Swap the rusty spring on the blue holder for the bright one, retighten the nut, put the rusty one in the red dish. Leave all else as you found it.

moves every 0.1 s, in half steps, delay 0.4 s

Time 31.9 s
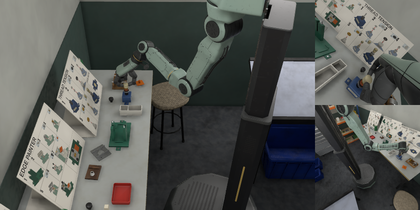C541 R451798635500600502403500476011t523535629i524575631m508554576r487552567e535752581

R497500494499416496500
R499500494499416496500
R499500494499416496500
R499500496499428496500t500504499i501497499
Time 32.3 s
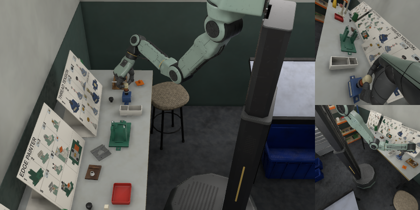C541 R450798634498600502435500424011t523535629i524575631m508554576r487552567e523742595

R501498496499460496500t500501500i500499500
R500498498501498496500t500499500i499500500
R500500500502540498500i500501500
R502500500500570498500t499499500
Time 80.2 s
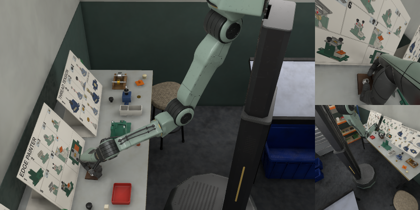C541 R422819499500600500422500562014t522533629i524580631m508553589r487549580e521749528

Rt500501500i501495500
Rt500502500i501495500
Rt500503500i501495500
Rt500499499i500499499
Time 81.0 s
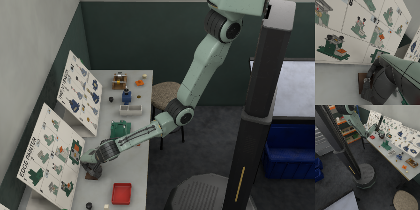C541 R422820499500600500422500562004t522538629i525570631m508552589r487549580e521749528

R508410541500498500500m500500496r500500497
R515418562r500500497
R518432580m500500497r500501497
R520448592
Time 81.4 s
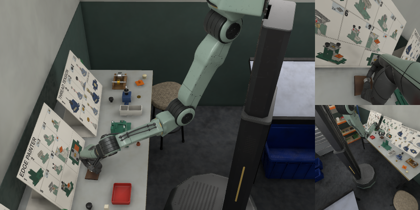C541 R422810500499600500422500562004t522538628i524570630m508553586r487549576e522750529

R521460600502498498500
R523472604
R524480606
R524486606
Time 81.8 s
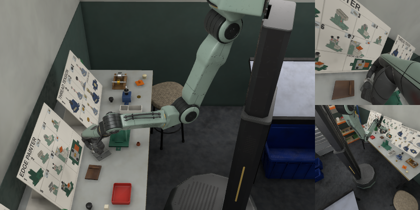C541 R425793515499600499421500561004t522538628i524570631m508553581r487549572e528753535

R524490606500498500500
R524496606
R524498606
R524498606
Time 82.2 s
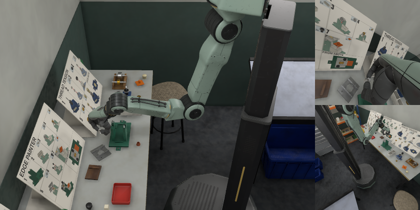C541 R430787538500600500420500561004t522538628i524570631m508553581r487550572e535756544

R524500608502500500500
R524500608502498500500
R524500606
R524500606502500502500
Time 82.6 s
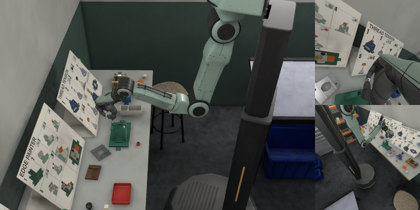C541 R436786562500600499420501560004t522538628i524570631m508553581r487550572e543758550

R524500606
R523500604502500500500
R524500606502498500500
R524500606
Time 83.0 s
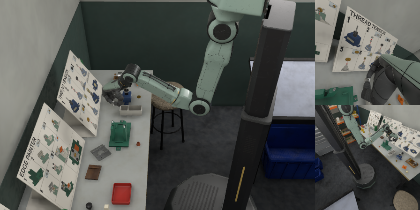C541 R441786586500600499419501559004t522538628i524570631m508553581r487550572e546759554

R524504606
R521512602502500500500
R520524594
R516536566502500500500
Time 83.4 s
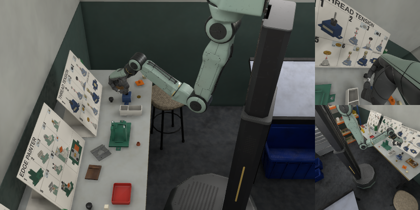C541 R446786610500600499418500558004t522538628i524570631m508553581r487550572e546758559

R509542535
R504526514
R500508502
hold
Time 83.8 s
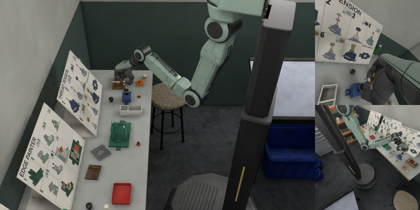C541 R451790632500600499418500557004t522538628i524570631m508553581r487550572e542757566

R500500498
hold
hold
hold
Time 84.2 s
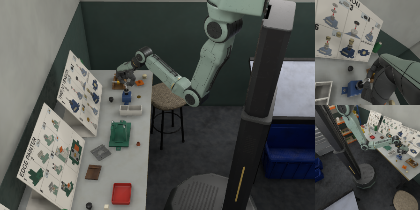C541 R452795635500600500418500557004t522538628i524570631m508553581r487550572e543757567

R500502500
R500506500
R500514500
R500520500
R500524500
R500528500
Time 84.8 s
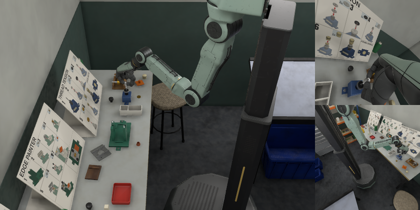C541 R452795635500600500418500557004t522538628i524570631m508553581r487550572e543757567

R500526500
R500520500
R500512500
Rt501503500
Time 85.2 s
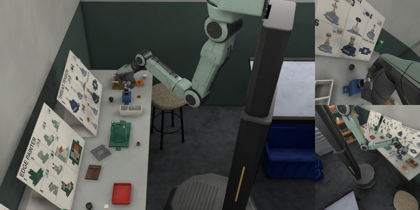C541 R451800635500600500418500557004t522538628i524570631m508553581r487550572e543757566

Rt500501500i500499500
Rt500499500i500501500
hold
Rt500498500i500502500
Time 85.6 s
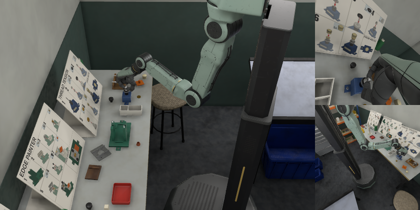C541 R451804635500600500418500557004t522538628i524570631m508553581r487550572e544757566

Rt500498500
Rt500497500i499505500m500500502r500499502
Rt500494500i499508500m500500505r500499505
Rt500496500m500500507r500499506
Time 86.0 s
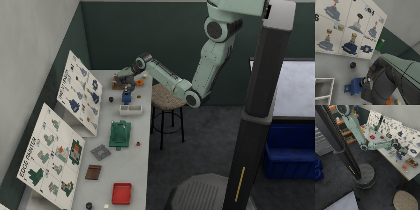C541 R451804635500600500418500557006t522537629i524571631m508553581r487550572e544757566

Rt500499500m500500506r500500505
R500498500t500501500i499502499m500500504r500500503
R500486500r500500502
R500474500i500501500
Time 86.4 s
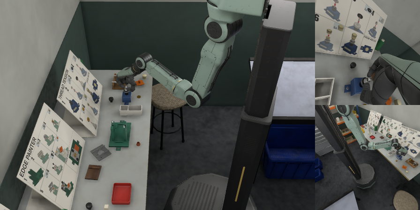C541 R451804635500600500418500557013t522532628i523577631m508552584r487549575e544757566

R500466500t500499500m500500501
R504464501
R523470507500506500500
R544484514500514500500
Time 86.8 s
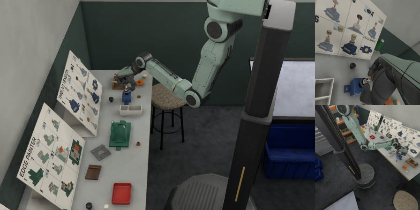C541 R451802635500600500418500557015t522533628i523580630m508552589r487549579e544757566

R559508518500518500500
R564530521500520500500
R551552517500520498500
R532564509500518498500
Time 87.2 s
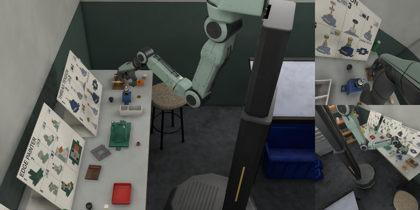C541 R455795636500600500420499560016t522532628i523581631m508552590r487549579e544757566

R515558506500514500500
R506544501500510500500
R502524500502506500500
hold
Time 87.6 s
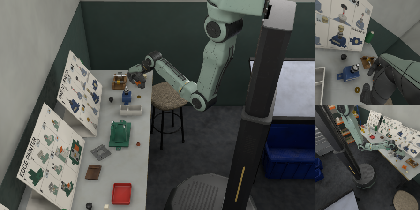C541 R467803640500600500430500571016t522532628i523581631m508552590r487549579e551759561

hold
hold
hold
hold
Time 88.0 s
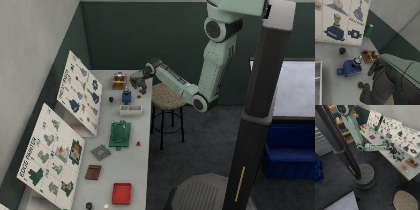C541 R468811640500600500435500576016t522532628i523581631m508552590r487549579e552759560

hold
R500514500
R502530500
R502540500500502498500
R500540500
R500534500
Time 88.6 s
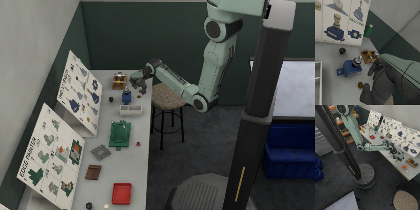C541 R468811640499600500435499576016t522532628i523581631m508552590r487549579e552759559

R500526500t500501500i500498500
Rt500505500i500495500
R500502500500502500500
Ri501495500
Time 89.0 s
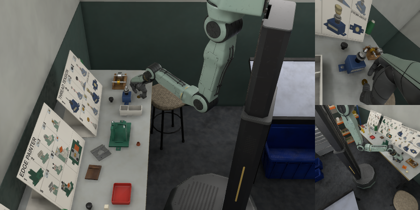C541 R469820640501600500436501576016t522532628i523581631m508552590r487549579e552759560

R500500498500500500500i501495500
Rt500501500i500495500
R500500500t500502500i500495500
Rt500503500i500495500
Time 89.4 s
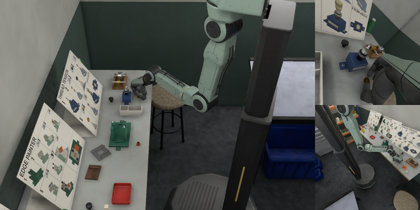C541 R469822640501600500436501577009t522536629i523576631m508552590r487549579e552759560

Rt500499500i500499499
Rt501501499i501497498m500500499r500500499
Rt501503498i501496497m500500496r500500496
R500496500i501497498
R500470500500494500500t500505498i500496498m500500496r500500496
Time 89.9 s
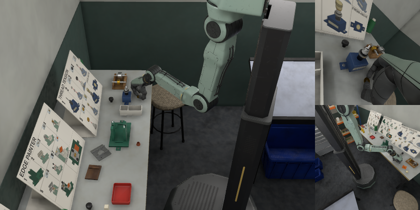C541 R468822640501600500436500577005t522537629i524571632m508552590r487549579e552759560

R496440499500488500500m500500496r500500497
R489416496500482500500m500500496r500500497
R477404493500480500500t500504498m500500496r500500497
R456414486498478500500m500500496r500501497
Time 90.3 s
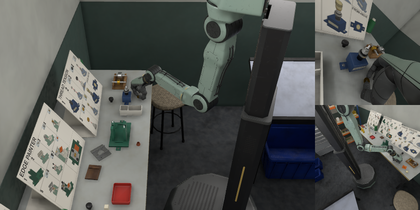C541 R469822640501600500436500577006t523537629i524571631m508552586r487549576e552759560

R437434481498478500500
R435460481500482498500m500501497r500501498
R445484482500488498500
R470496488498494500500
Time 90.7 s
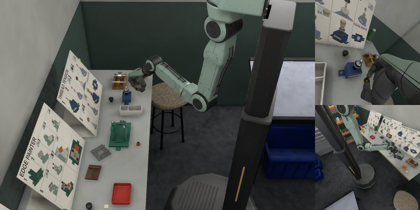C541 R466805639500600501427499568006t522537629i524571631m508552582r487549573e551759561

R492498497
hold
hold
Rr499501499
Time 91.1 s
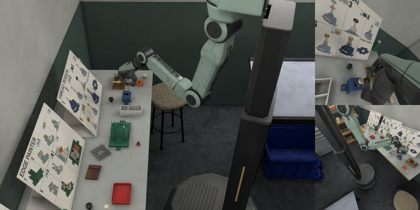C541 R453796635501600501419500558006t522537629i524571631m508553578r487550570e543757566

hold
hold
R500502500
R500506498
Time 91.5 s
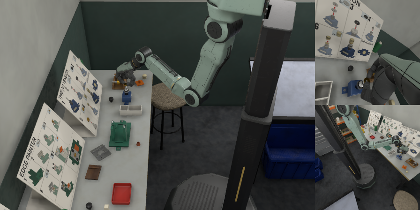C541 R452795635501600500418501557006t522537629i524571631m508553578r487550570e542757567

R500512498
R498518500
R500520500
R500518500
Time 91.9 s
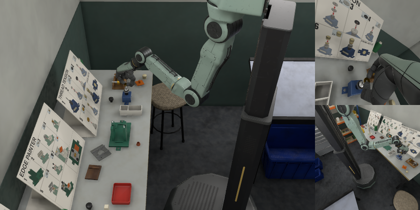C541 R452796635501600500418501557006t522537629i524571631m508553578r486551569e542757567

R500512500
Rt500503499i500497499
Rt500501500i500499500
R500500500500498500500t500499500i500501500
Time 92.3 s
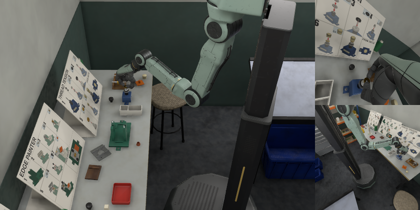C541 R451800635501600500418501557006t522537629i524571631m508553578r486551569e543757566

hold
Rt500498500i500502500
R500498500500502500500t500497500i499506500m500499504r500499504
Rt500494500i499509500m500500507r500499506
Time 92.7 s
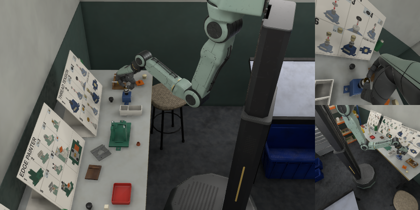C541 R451801635501600500418501557006t522537629i524571631m508553578r486551569e543757566

Rt500496500m500500507r500499507
Rt500498500m500500507r501499506
R500498500m500499505r501499505
R500484500500500502500t500499500i499502500
